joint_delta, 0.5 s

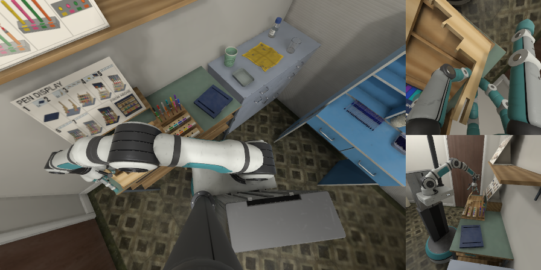R joints -84 57 67 4 59 -22, 120 667 966, -6 -3 -100, -24 97 -2, 19, tips 0 -19 147, 101 -33 139, 9 13 147, -11 14 145, -105 -34 136. Torso joints 786. Base. Camera -5 185 1705, 36 -4 -93, -11 -99 0

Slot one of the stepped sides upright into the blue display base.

R488478531550528487485t500503498i504499497m498495496r501500500l499500500 B500500500
